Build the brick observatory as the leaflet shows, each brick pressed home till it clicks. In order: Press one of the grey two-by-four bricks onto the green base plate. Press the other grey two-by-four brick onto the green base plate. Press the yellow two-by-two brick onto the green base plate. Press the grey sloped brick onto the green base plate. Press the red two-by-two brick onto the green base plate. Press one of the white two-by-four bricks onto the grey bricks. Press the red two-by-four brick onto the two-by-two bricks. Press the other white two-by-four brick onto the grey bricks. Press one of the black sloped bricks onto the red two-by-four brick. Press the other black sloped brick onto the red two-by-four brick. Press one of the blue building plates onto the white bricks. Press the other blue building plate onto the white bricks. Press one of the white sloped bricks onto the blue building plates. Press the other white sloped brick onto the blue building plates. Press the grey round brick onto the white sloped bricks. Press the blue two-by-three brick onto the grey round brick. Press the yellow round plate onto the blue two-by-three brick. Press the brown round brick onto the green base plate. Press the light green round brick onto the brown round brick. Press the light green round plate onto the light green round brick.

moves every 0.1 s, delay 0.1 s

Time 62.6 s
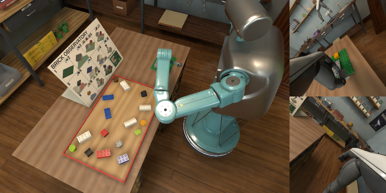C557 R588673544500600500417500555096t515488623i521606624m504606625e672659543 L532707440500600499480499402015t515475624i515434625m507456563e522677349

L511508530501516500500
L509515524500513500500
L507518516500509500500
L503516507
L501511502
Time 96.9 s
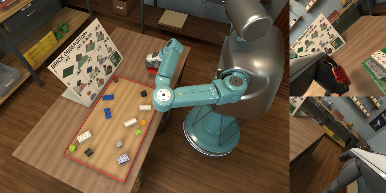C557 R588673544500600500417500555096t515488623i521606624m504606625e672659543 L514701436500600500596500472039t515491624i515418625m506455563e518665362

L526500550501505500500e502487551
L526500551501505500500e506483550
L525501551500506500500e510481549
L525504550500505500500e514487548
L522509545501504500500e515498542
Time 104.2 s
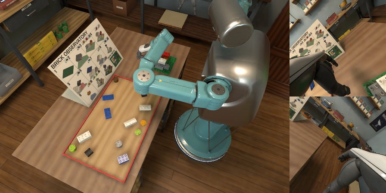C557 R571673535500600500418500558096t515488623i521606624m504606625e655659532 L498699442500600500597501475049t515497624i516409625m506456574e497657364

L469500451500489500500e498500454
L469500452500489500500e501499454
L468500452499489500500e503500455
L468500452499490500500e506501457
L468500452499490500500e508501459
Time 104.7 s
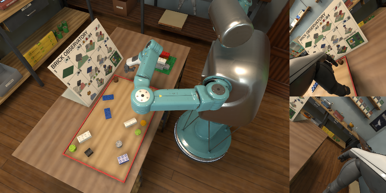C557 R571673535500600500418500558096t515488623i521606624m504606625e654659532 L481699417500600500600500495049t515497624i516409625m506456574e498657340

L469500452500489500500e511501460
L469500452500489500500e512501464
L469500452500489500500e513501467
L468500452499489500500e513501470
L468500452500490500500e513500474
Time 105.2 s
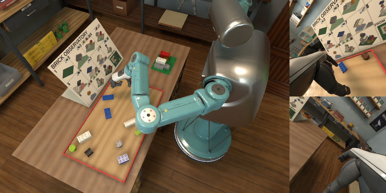C557 R571673535500600500418500558096t515488623i521606624m504606625e655659532 L464699391500600500599500514049t515497624i516409625m506456574e504658322

L468500451500490500500
L469500451500490501500
L469500452499489501500
L469500452499489500500
L468500452500489500500
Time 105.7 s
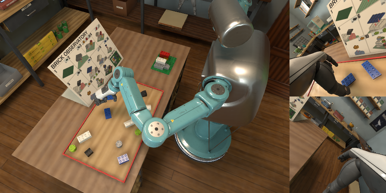C557 R571673535500600500418500558096t515488623i521606624m504606625e655659532 L447699366500600500595500533049t515497624i516409625m506456574e509659311

L468501452500490501500e505498493
L469502452500490501500e504497495
L470506453500490501500
L471512455499490501500
L476519464499492501500
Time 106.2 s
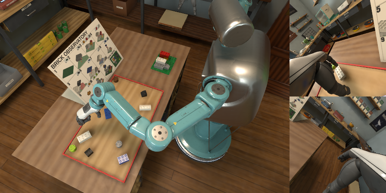C557 R571673535500600500418500558096t515488623i521606624m504606625e655659532 L431701341500600500587499550049t515497624i516409625m506456574e511659310

L483522476500494501500
L492520488
L497515496
L500509499
hold
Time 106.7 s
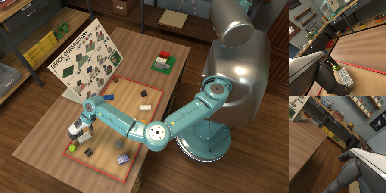C557 R571673535500600500418500558096t515488623i521606624m504606625e655659532 L424710332500600500583500556049t515497624i516409625m506456574e510662311

L500501501
hold
hold
hold
L499502501500500499500
L498504502
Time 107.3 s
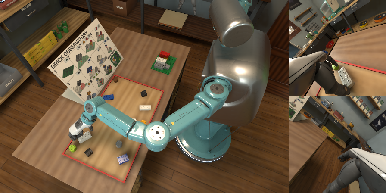C557 R571673535500600500418500558096t515488623i521606624m504606625e655659532 L424711332500600500583500556049t515497624i516409625m506456574e510662311

L498509501
L499513500
L500512500
L500508501t500497500i500505500
L500505501t500492500i500510500
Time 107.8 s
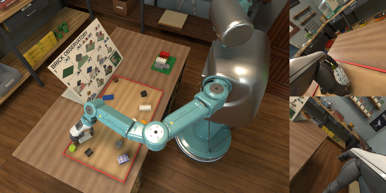C557 R571673535500600500418500558096t515488623i521606624m504606625e655659532 L424716333501600500583499556049t515497624i516410625m506456574e509664312

L500503500t500488500i500514500
Lt500489500i500506500
Lt500498500
Lt500491500i500510500m500500498
Lt501484499i501518499m500500497
Lt501482498i501520498m500500497
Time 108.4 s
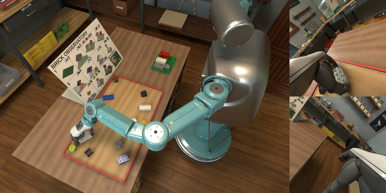C557 R571673535500600500418500558096t515488623i521606624m504606625e655659532 L424716333500600500583500556039t515491625i515417625m506456573e509664312

Lt501480498m500500497
Li502519497m500500497
Lm500500497
Lm500500497
L500498500
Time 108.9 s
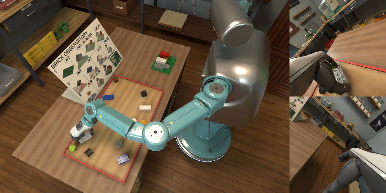C557 R571673535500600500418500558096t515488623i521606624m504606625e655659532 L424716333500600500583500556039t515491625i515418625m506456568e509664312

L500495500m500500497
L500487501
L501478502m500500497
L509474511500502500500e503489495
L520477525500506500500e506489491
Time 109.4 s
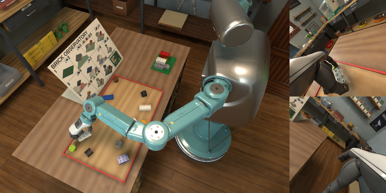C557 R571673535500600500418500558096t515488623i521606624m504606625e655659532 L425708334500600500584500555039t515491625i515418625m506456564e510662311

L529484536500509500500m500499499
L533491540500510500500
L535496542500510500500
L535500542500510499500
L535501543500510499500
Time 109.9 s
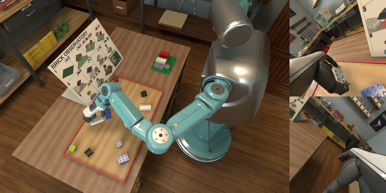C557 R571673535500600500418500558096t515488623i521606624m504606625e654659532 L442704355499600500592501540039t515491625i515418625m506455563e512660308

L534501543500510499500e495498506
L534500543500510499500
L534500543500510499500
L535500543500510499500
L535500542500510499500
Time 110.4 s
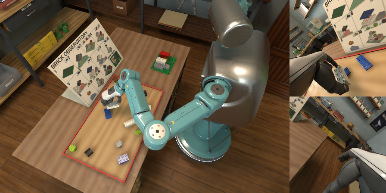C557 R571673535500600500418500558096t515488623i521606624m504606625e654659532 L460704377500600499597501522039t515491625i515418625m506455563e508660313

L534500542501510499500e488498520
L534501542501510500500e487498524
L534500542500510500500e486499528
L534500542500510499500e486500532
L534500542500510499500e486500535
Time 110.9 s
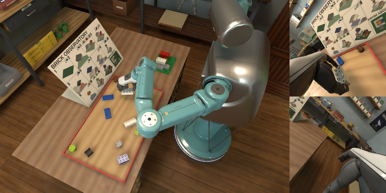C557 R571673535500600500418500558096t515488623i521606624m504606625e655659532 L479704399500600500600500504039t515491625i515418625m506455563e502660326

L534500542500510500500e487500538
L534500542500511500500e489500541
L534500542500511499500e492493543
L535500542500510499500e494488545
L535500543501510500500e497483546
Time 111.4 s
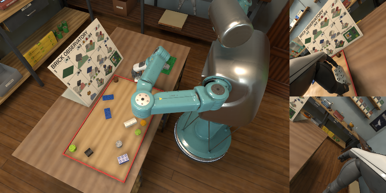C557 R571673535500600500418500558096t515488623i521606624m504606625e654659532 L497704420500600499599500486039t515491625i515418625m506455563e496657349

L534500542501510500500e501483547
L534500542500510500500e504489548
L534500542500510499500t502480498e506496546
L534500542500510499500e509499546
L532501539501509500500e511500542
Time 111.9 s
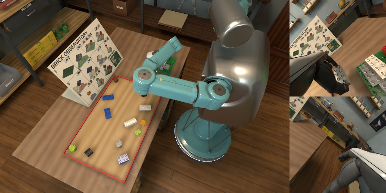C557 R571673535500600500418500558096t515488623i521606624m504606625e654659532 L515704443500600499595500468039t515491625i515418625m506455563e499653374

L528503534501508500500
L520507524501506500500
L509511511
L502510503500501500500
hold
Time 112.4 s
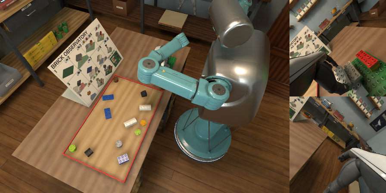C557 R571673535500600500418500558096t515488623i521606624m504606625e654659532 L524708453500600499592500460039t515491625i515418625m506455563e503655385

hold
hold
hold
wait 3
L500501500501501500500
L500502500
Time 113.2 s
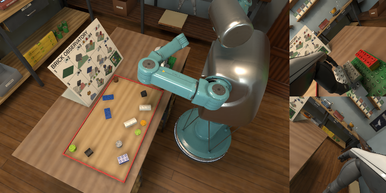C557 R571673535500600500418500558096t515488623i521606624m504606625e655659532 L524708453500600500591500459039t515491625i515418625m506455563e503655384

L500504500500501499500
L500505500
L501505501
L501504503
hold
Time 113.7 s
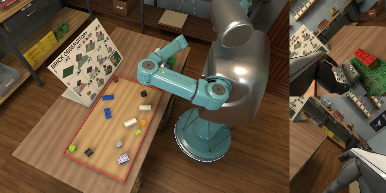C557 R571673535500600500418500558096t515488623i521606624m504606625e655659532 L524710453501600500591499459039t515491625i515418625m506455563e503657385

L499501501
L499501500
L499502500
L499503501
L498504501
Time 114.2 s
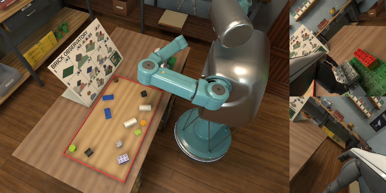C557 R571673535500600500418500558096t515488623i521606624m504606625e655659532 L524711454501600500591499459039t515491625i515418625m506455563e503657385

L499505500
L500506499
hold
hold
L500508499t502476497i502522497
L500511499t502470495i502527495
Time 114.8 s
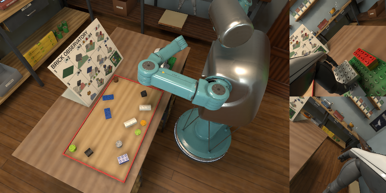C557 R571673535500600500418500558096t515488623i521606624m504606625e655659532 L524712454500600500591500459039t515491624i515419625m506455563e503658385

L500514499t502469495i502528495
L500516498i503529494
Lt502470495
L499513498499500500500
hold
